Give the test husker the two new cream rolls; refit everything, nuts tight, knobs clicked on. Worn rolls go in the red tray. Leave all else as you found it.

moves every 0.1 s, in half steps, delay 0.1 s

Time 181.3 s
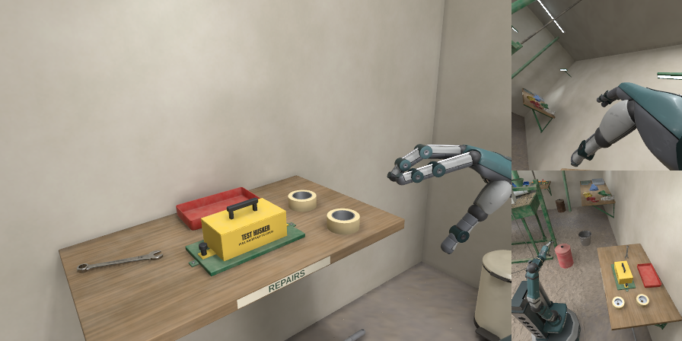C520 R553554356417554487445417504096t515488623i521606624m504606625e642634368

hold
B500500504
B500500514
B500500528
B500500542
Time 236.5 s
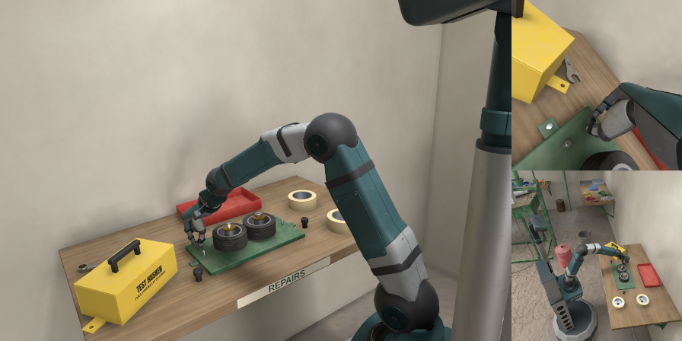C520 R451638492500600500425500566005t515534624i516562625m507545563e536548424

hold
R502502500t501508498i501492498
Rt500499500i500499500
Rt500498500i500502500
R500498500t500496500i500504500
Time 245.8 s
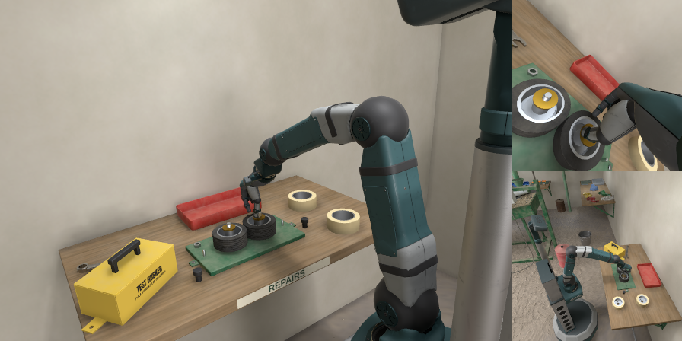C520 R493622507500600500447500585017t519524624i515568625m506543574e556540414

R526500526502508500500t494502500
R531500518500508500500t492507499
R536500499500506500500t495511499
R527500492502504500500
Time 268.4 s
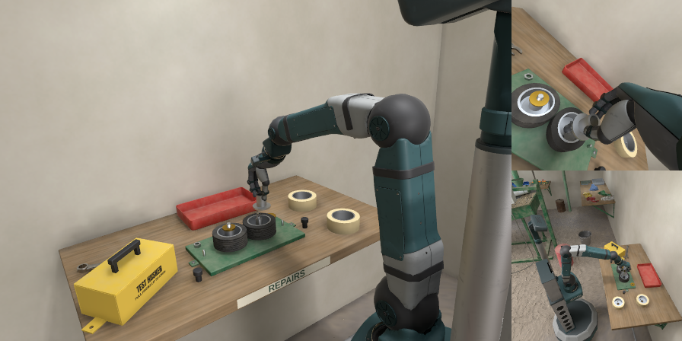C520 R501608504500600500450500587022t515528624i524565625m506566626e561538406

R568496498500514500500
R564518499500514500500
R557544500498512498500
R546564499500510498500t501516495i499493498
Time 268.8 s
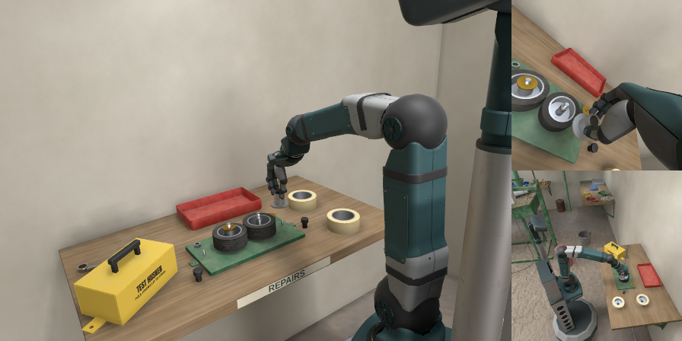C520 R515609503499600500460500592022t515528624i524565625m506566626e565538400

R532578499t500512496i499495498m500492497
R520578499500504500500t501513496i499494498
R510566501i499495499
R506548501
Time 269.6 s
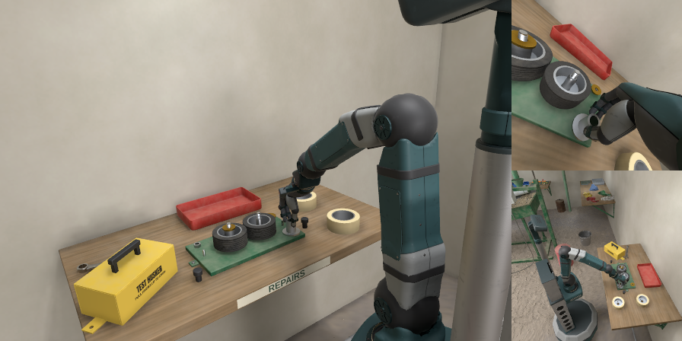C520 R521631503500600500464500593022t515528624i524565625m507566626e564538405

hold
R500502500t500510498i499496499m500494498
Rt500503499i500499499m500498499
Rt500499500i500501500m500501500
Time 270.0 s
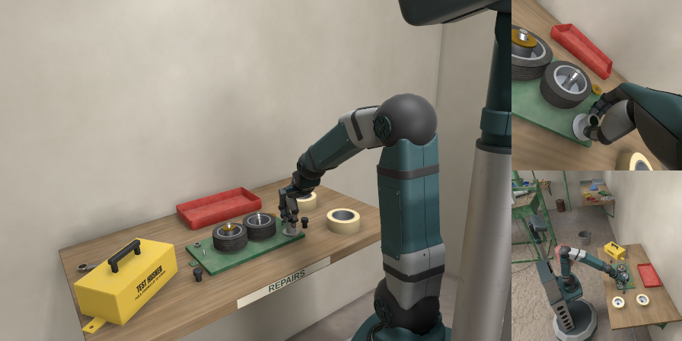C520 R521631503500600500464500593023t515527624i523565625m507566626e563538405

R500498500t500497500i500503500m500503500
R500488500t500496500i500505500m500505500
R500478500t500490500i500511500m500511500
R496466499500498500500t500492500i500509500m500509500
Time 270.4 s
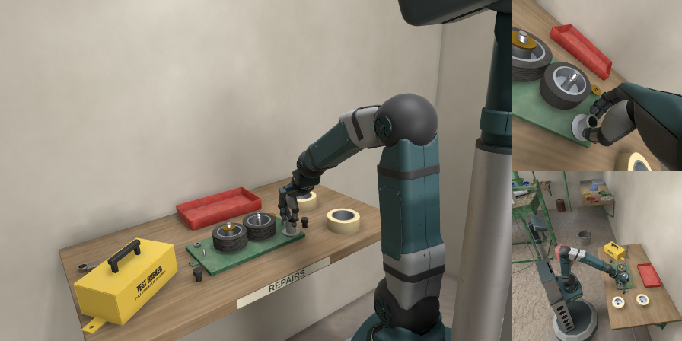C520 R521630503500600500464500593031t515523624i524569625m507570626e564538404

R488456498500496500500t500495500m500505500
R464452491500492500500t500499500
R441454484500486500500
R418462478500480500500
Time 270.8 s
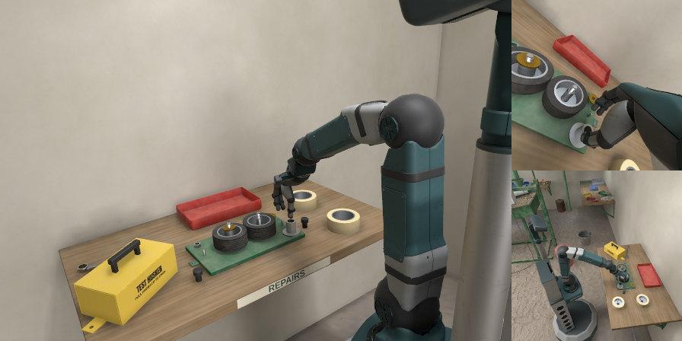C520 R516620502500600500459500591045t515517624i524577625m507577626e565538401

R403472474500476500500
R395482471500476500500
R393490471500476500500
R394500469500478502500
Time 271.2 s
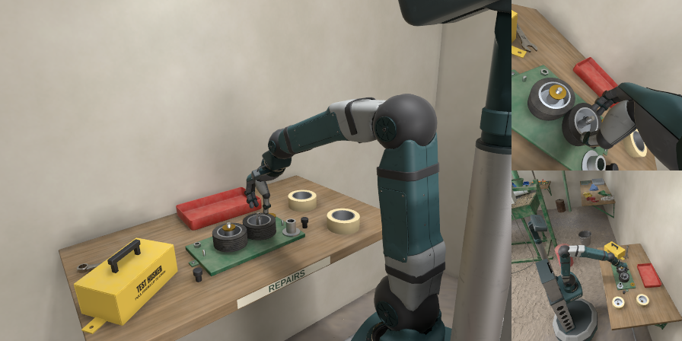C520 R496615496500600500444500583045t515517624i524577625m507577626e563538403

R401510472500480502500
R422520477500484500500
R445530482500490500500
R470536488500496502500
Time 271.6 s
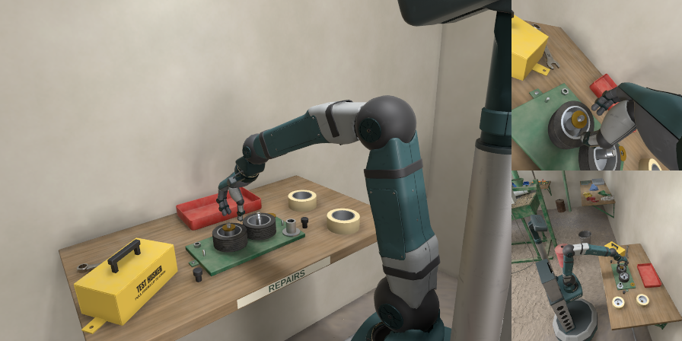C520 R478618491501600500433501575045t515517624i524577625m507577626e557539409

R487538494
R495530497500500500500
R500522498
R500512500
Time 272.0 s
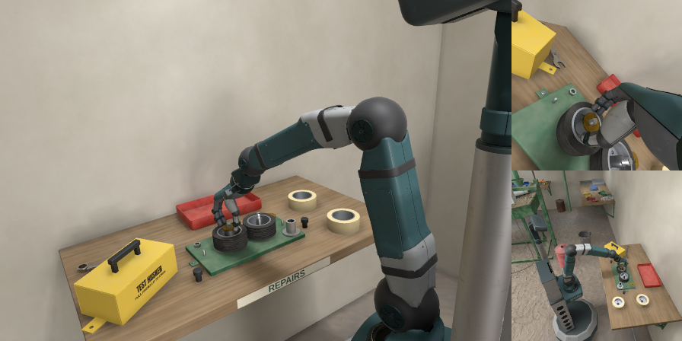C520 R476625490500600500432500574045t515517624i524577625m507577626e554540411

hold
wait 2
Rt500505500i500496500m500494499
hold
Rt500505500i500496500m500495500
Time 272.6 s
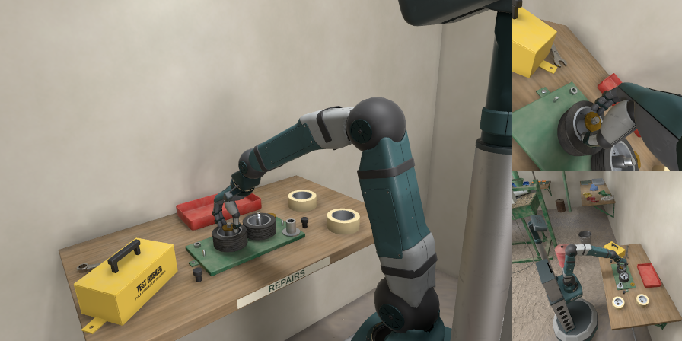C520 R476626490500600500432500574043t515518624i524576625m507576625e553540411

Rt500504500i500496500m500496500
Rt500504500i500496500m500496500
Rt500498500i500496500m499500500
Rt500498500i500496500
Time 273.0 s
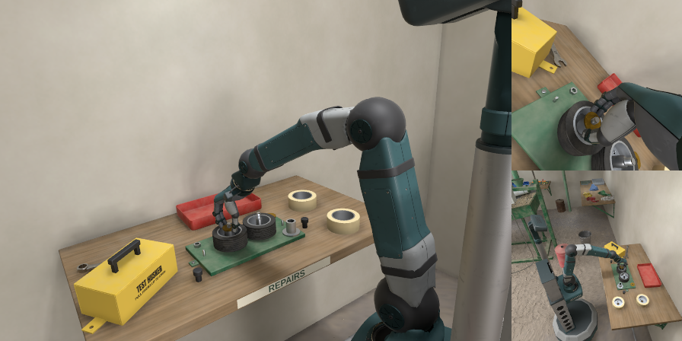C520 R476626490500600500432500574033t515522624i524570625m507571625e553540411

Rt500501500i500501500m500499500
Rt500507499i500499500m500497499
Rt501512498i500497499m500495499
R500496500t501509499
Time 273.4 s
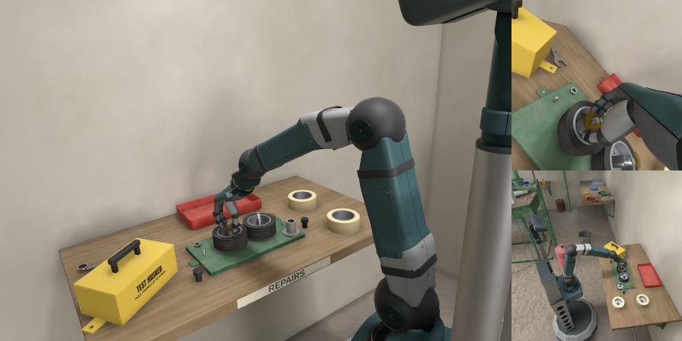C520 R476626490500600500432500574033t515522624i524569625m506570625e553540411

R500488500i499496499m500495499
R500478500t500509498m500495498
R500470500t500511498i499494499m500494498
R500472500
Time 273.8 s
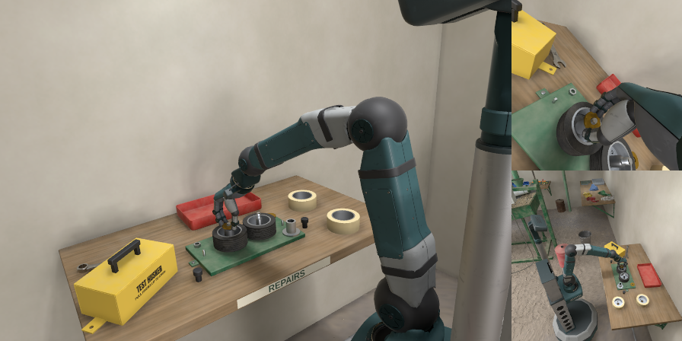C520 R476623490500600500432500574031t515523624i524569625m506569625e554540411

hold
R500496500
hold
Rt501512498
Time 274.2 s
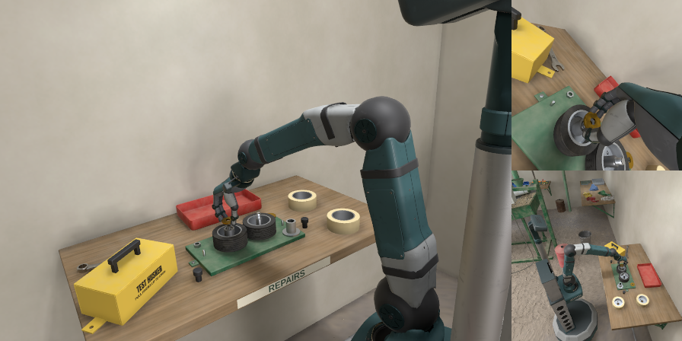C520 R476620490500600500432500574030t515523624i524568625m506569625e555539410

R492496501500498500500t501512497m500494498
R480488501500496500500
R460490502500494500500t501513497i499493498
R438500505500492500500m500493498
R424516505500490500500
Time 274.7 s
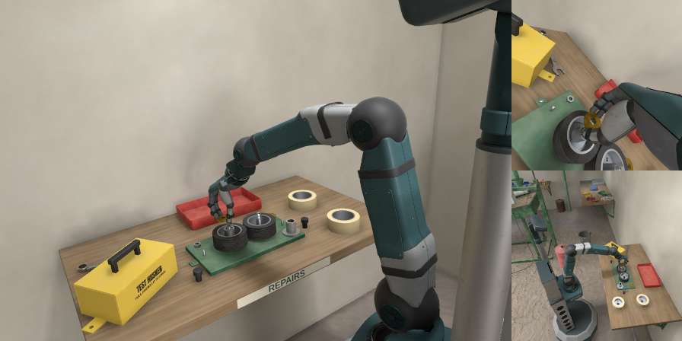C520 R471618490500600500431500572030t515524624i524568625m506569625e553540412

R422532503500490500500
R432546502500492502500t501515497
R448560502502494502500
R468560501502496502500
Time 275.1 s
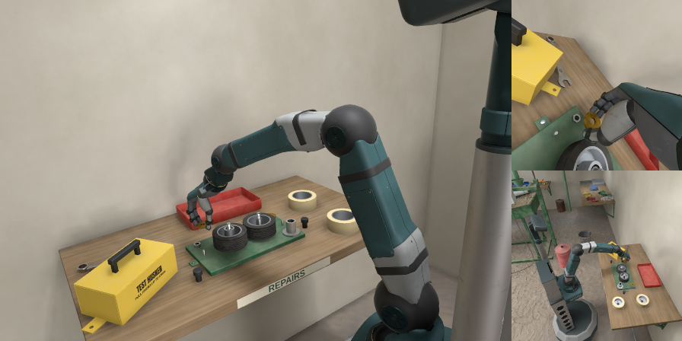C520 R456624491501600499426501567030t515524624i524568625m506569625e542544419

R486552500
R496538499
R498524498500500500500
R500514500
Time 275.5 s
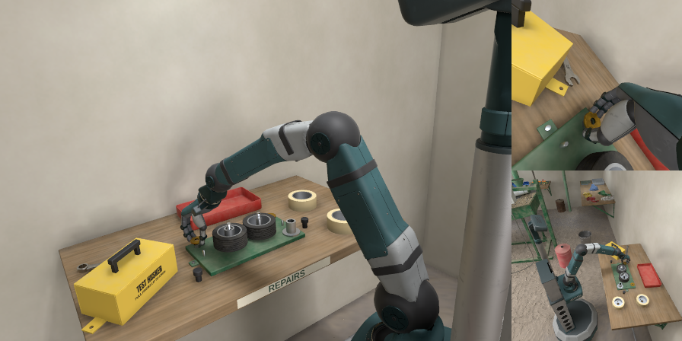C520 R451635492500600500424500565030t515524624i524568625m506569625e537547423

R500504500
hold
hold
hold
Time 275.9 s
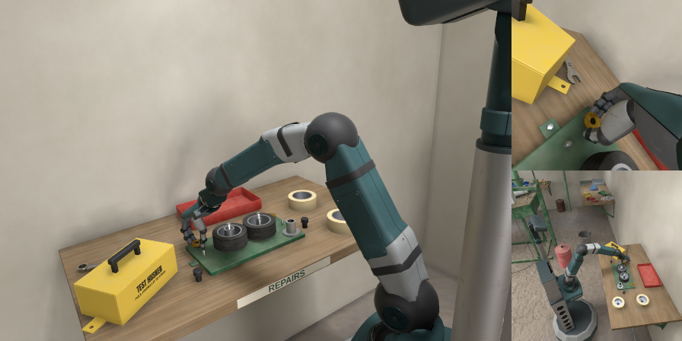C520 R451637491500600500424500565030t515524624i524568625m506569625e536548423

R500502500t501507498i500496499m500496499
Rt499500500i500499500m500499500
Rt500498500i500502500m500502500
R500498500t500497500i500505500m500505500
R500490500t500494500i500508500m500508500
R500478500i500506500m500506500
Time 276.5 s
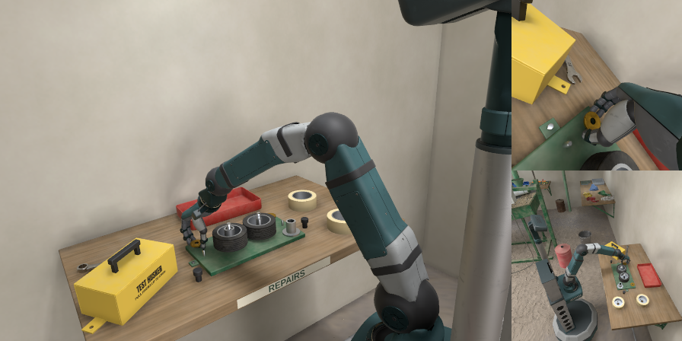C520 R451637491500600500424500565037t515521624i524572625m506573625e536548423

R502462500t500497500m500503500
R508450499
R520440499500502500500
R536436499500504500500
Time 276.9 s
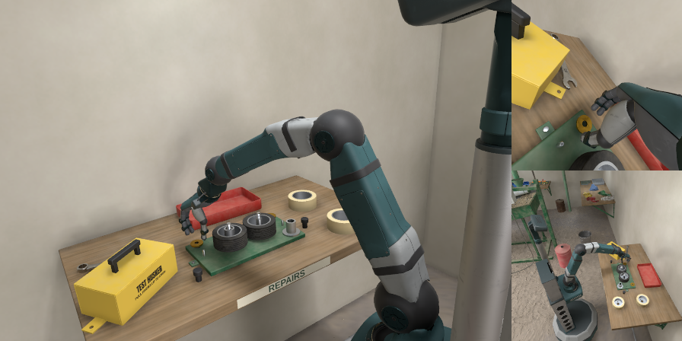C520 R452628491500600500424500566045t515517625i524577625m506577625e539546421

R556444498500508500500
R572458495500510500500
R578478495500510500500
R576500495500510498500
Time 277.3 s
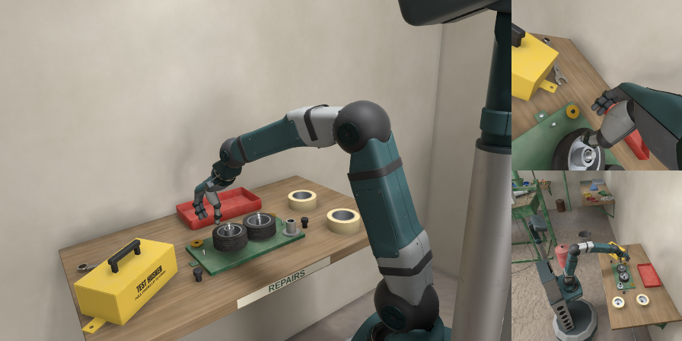C520 R465617491499600500429499570045t515517624i524577625m506577625e548541415

R556518498500508498500
R534524499
R518518501500502498500
R507506503500502500500
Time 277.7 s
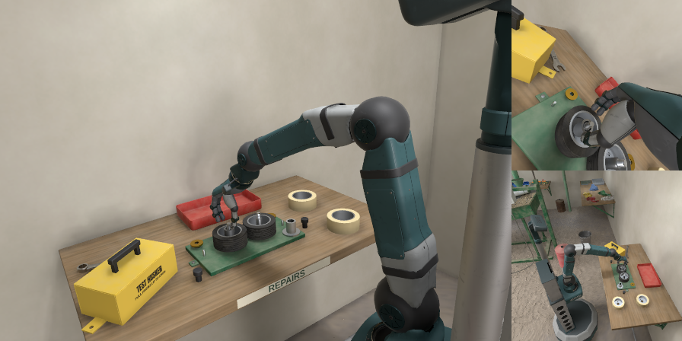C520 R475621490500600500432500573045t515517624i524577625m506577625e555539410

hold
R500500500
R500502500t500506500i500496500m500495500
R500508500
R500514500i500495500m500495500
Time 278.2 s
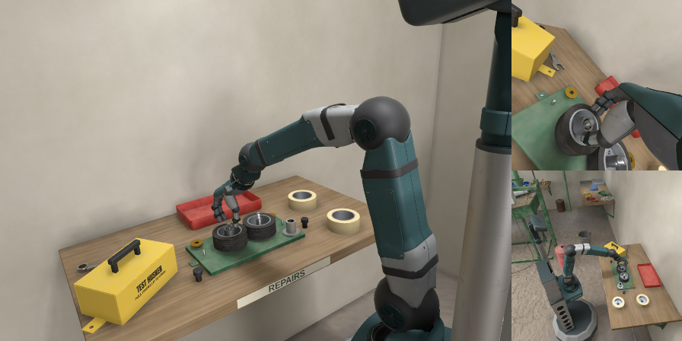C520 R476621490500600500432500574043t515518625i524576625m506576625e555539410

R500518500i499500500m500499500
R500520500t501506499i499498500m500497499
R500520500t500502500i500499500m500499500
R500518500t501507499i500496500m500496500
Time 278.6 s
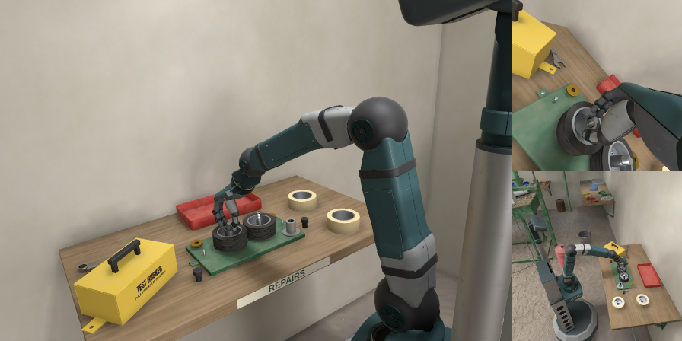C520 R476625490500600500432500574033t515524624i523572625m506571625e554540411

Rt500498500i500499500m500500501
hold
Rt500496500m500501500
R500500500
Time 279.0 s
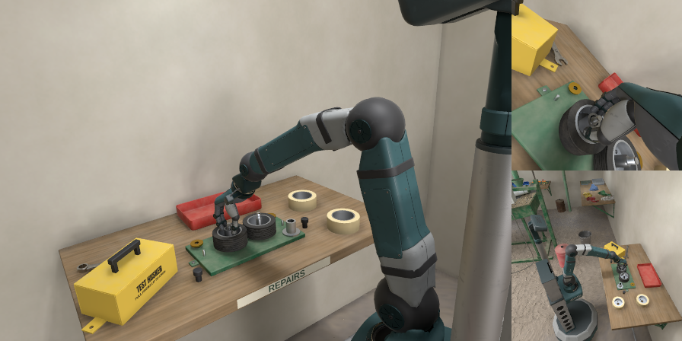C520 R476627490500600500432500574030t515525624i523570625m506570626e553540412

Rt500504500i500496500m500494499
Rt500504500m500495500
Rt500504500i500496500m500498500
Rt500498500i500496500m500502500
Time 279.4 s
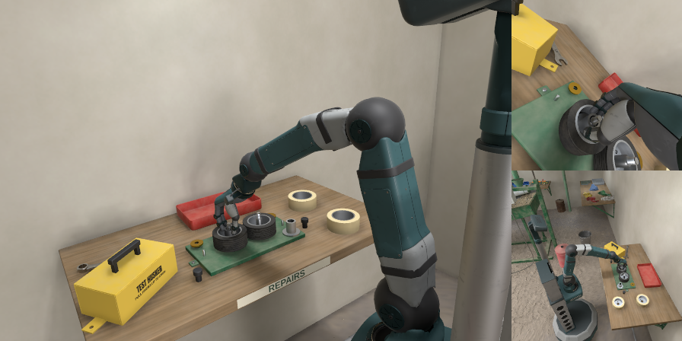C520 R476627490500600500432500574026t515526624i523567625m506567626e553540412

Rt500498500i500496500
Rt500503499i500500499m500497499
Rt501510498i500497499m500494498
hold
R500498500t500510498i499496499m500495498
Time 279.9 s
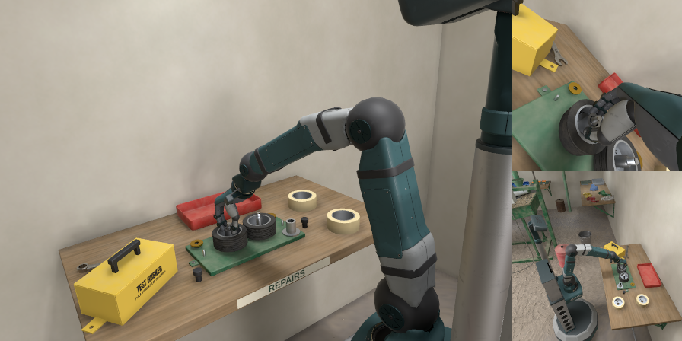C520 R476627490500600500432500574024t515527624i524565625m507566625e553540412

R500490500t500511498i499495499m500494499
R500478500t500512497i499494498m499493498
R500462500t501512497m499492498
R500448500t501513496i499493498
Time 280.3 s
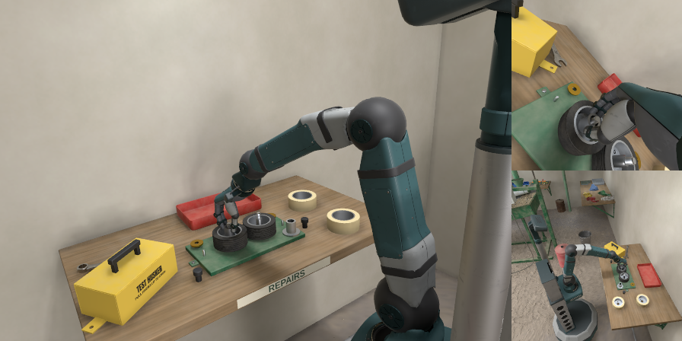C520 R476625490500600500432500574023t515528624i524565625m506566625e554540411

R500438500t501514496m500492497
R500438500t501516496i499492498m500491497
R500460500t501517495i499491498m500490496
Rt501518495
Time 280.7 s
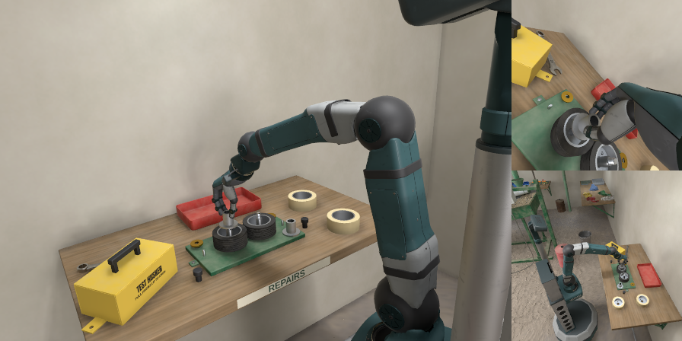C520 R476613490500600500432500574022t515528624i524564625m506566625e556539408

hold
hold
R494486489500498500500
R488474475500494500500
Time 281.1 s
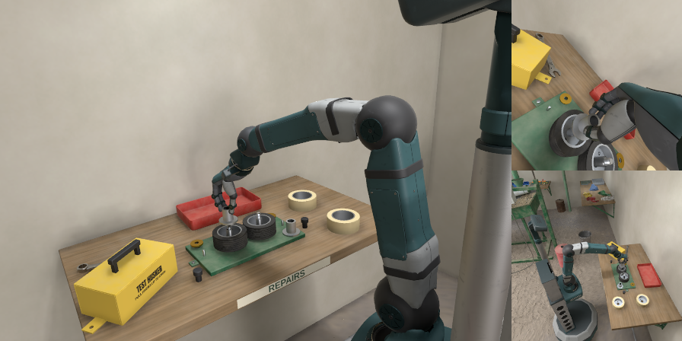C520 R476611490500600500432500574022t515528624i524564625m506565625e557539408

R481472454500490500500
R475478441500486500500
R473496437500486498500
R473518441498486498500
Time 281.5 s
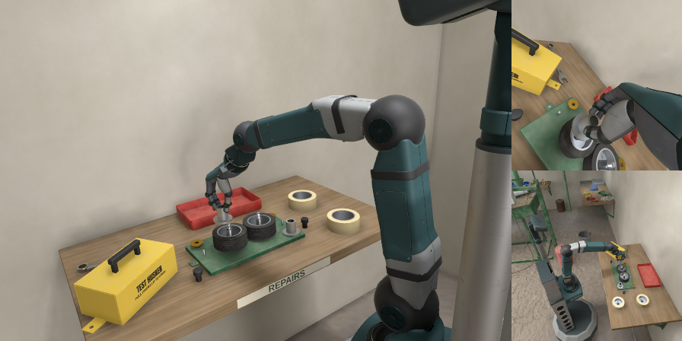C520 R473607483500600500428500570022t515528624i524564625m506565625e559538404

R476544449498488500500
R481564456500490500500
R487576470
R491578483498496500500
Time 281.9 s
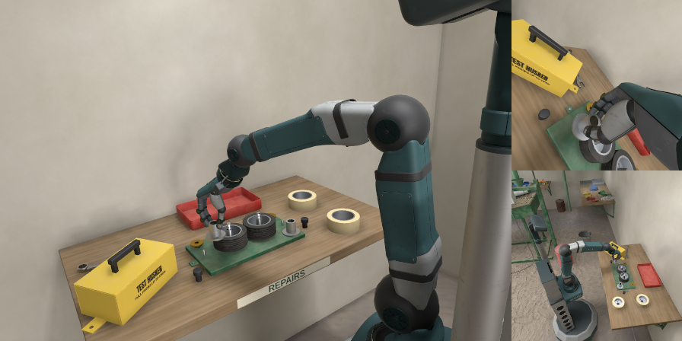C520 R468615471501600500421500562022t515528624i524564625m506565625e559538403

R495566491
R497548496
R500530498500500502500
R500518500
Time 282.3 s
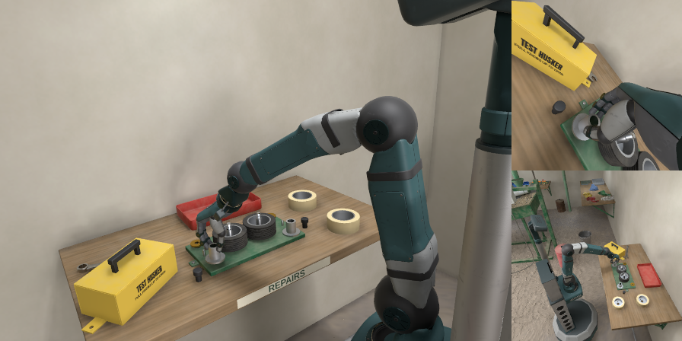C520 R467629468501600500420501560022t515528624i524564625m506565625e556539406

R500508500
R500502500
hold
hold
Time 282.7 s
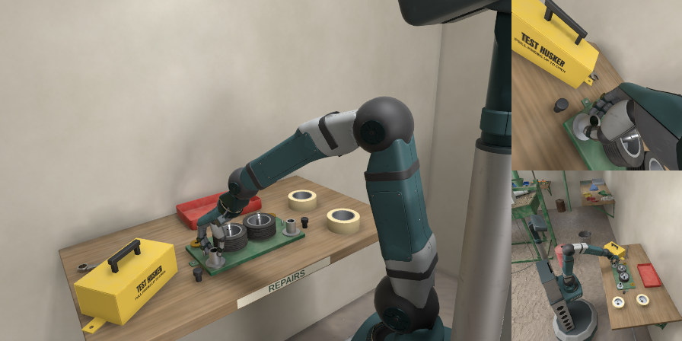C520 R467631468500600500420500561022t515528624i524564625m506565625e555539406

R500502500t500514496i499494498m500493497
Rt500505499i500498499m500497499
Rt500499500i500501500m500501500
R500498500t500497500i500503500m500503500
R500492500t500495500i500505500m500505500
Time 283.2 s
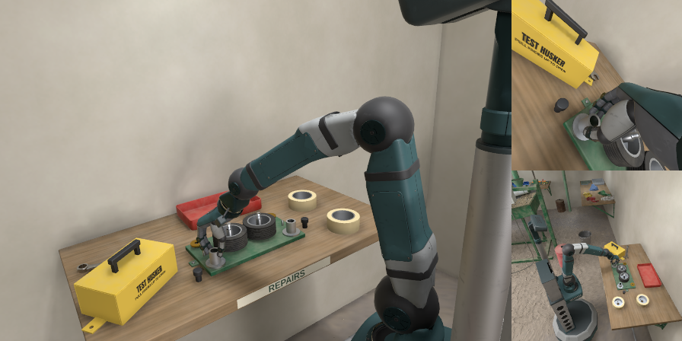C520 R467631468500600500420500561024t515527624i524565625m506566625e555539406

R500486500t500493500i500508500m500507500
R500480500t500496500m500505500
R500478500i500503500m500502500
R500486500
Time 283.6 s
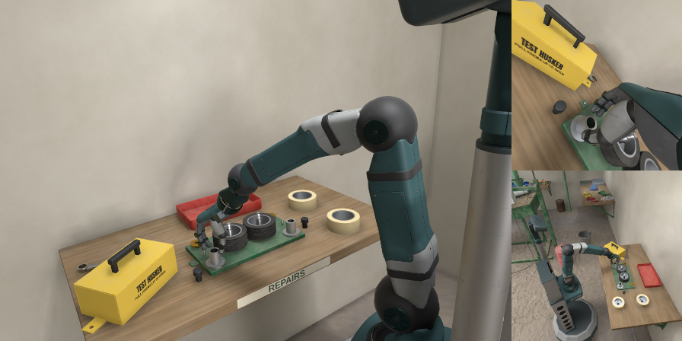C520 R467628468500600500420500561038t515520624i524573625m506573625e556539405

hold
hold
Ri500501500
Rt500493501i500509500m500504500
Rt499475500i500528497m500519499
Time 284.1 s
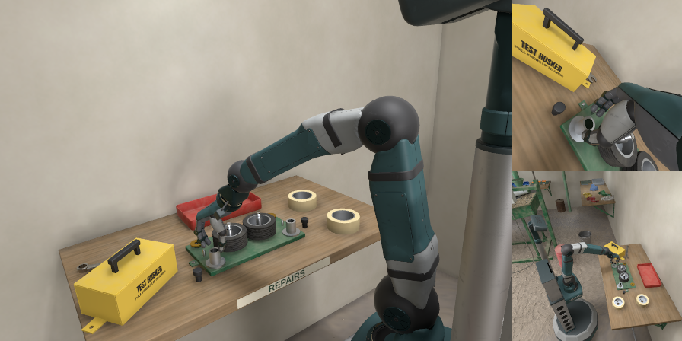C520 R467627468500600500420500561039t515520624i524574625m506573625e556539405

Rt500457492i498540491m499539493
Rt500455484i497543483m498545486
Rt500468483i497529485m498536485
Rt500485489m499520489
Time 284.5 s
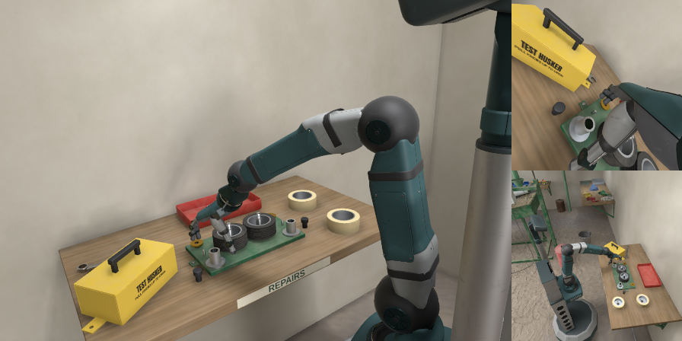C520 R467627468500600500420500561096t515473615i522621613m505617616e556539405

Rt501495495
Rt501499497
R503498504t500503503i500494505m500493506
R509492519500504500500t500512509i500488510m500488510
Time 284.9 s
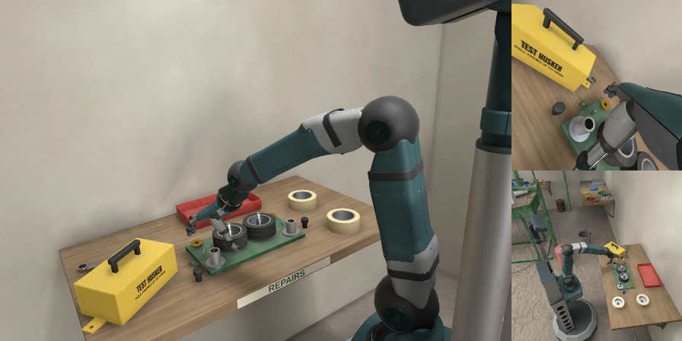C520 R467627468500600500420500561096t516464607i521629608m504630609e556539405

R515488534500508500500i500488510m500487510
R518486542500510500500t500510507i500488509m500487509
R519486544500510500500i500493504m500494503
R521486545500510500500t500504502i500495502m500495502
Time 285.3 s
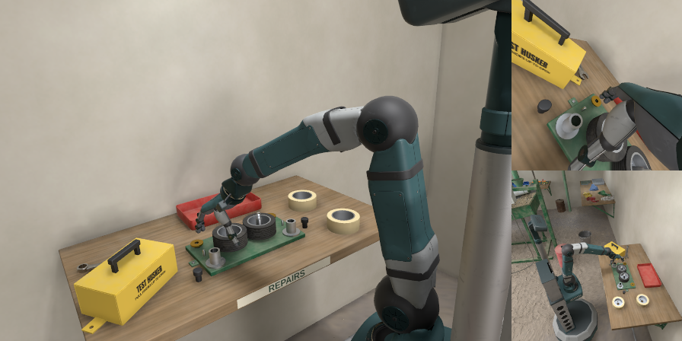C520 R469625474500600500423500564096t516476616i521616619m504616620e556539406

R521490547500510500500t500504502i500498501
R521492547500510500500t500502501m499500500
R521498547500510500500t500499498i500495502m500498501
R518508540500508500500t500495497i500499500m500500501
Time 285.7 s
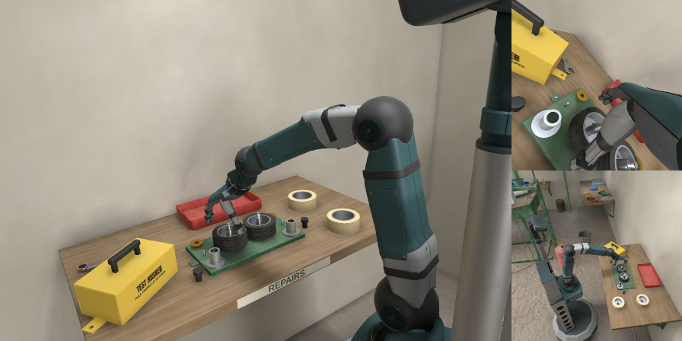C520 R474622485500600500429500571096t515481619i521611621m504612622e555539408

R515520530500506500500t500501500m500501500
R511530517t500507503i500497501m500499500
R505538505t500514505i500491503m500496500
R502534502t500516505i500488504m500494501
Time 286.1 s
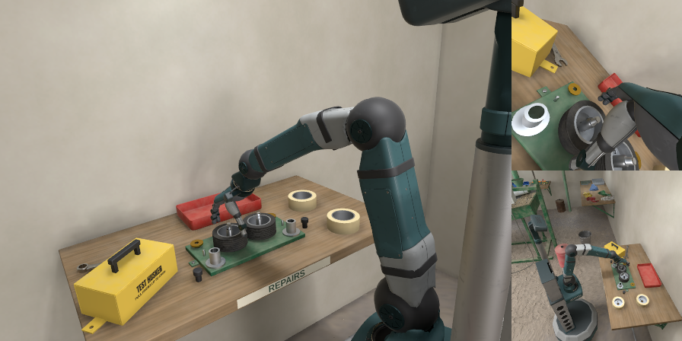C520 R476627490500600500432501574096t515484620i521608622m504611622e553540411

R500524502t500497499i500505498m500502500
R502514500500500500500t500491498i500508497
Rt500490498i500509497
Rt500496499i500503499m500501500
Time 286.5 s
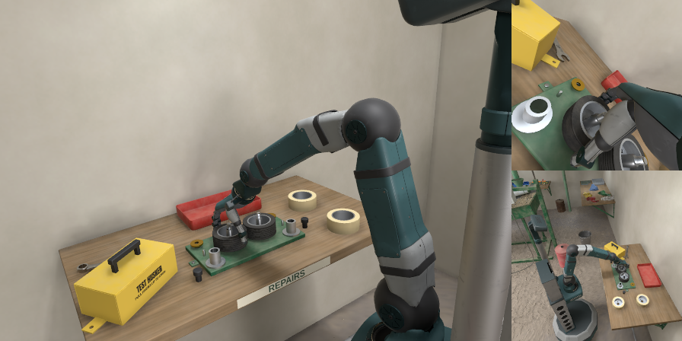C520 R476632490500600500432500574096t515484621i521610622m504611623e552540413

hold
Rt500506502i500493503m500495502
Rt500506503i500494503m500495503
R500502500m500495502
Rt500504502i500501500m500495501
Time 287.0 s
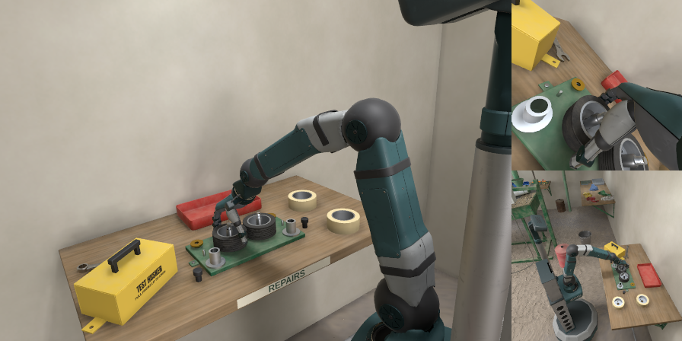C520 R476632490500600500432500574096t515486622i521607623m504608624e552540413

R500500500t500504501m500495500
Rt500499500m500495500
Rt500506502i500495502m500499501
Rt500517504i500489504m500496501
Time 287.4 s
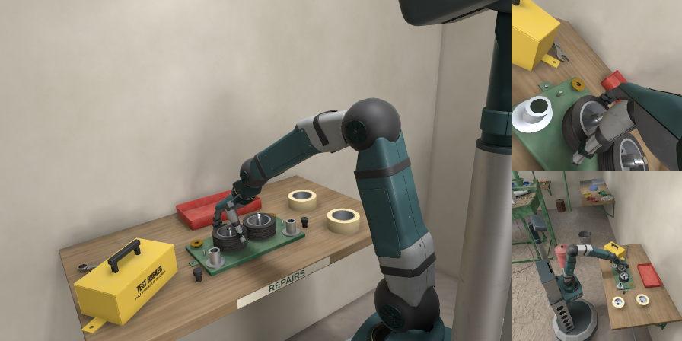C520 R476632490500600500432500574096t515487623i521609623m504603625e552540413

Rt500527505i500483505m500492501
Rt501529504i500481505m500490501
Rm500490500
hold
Ri499483504
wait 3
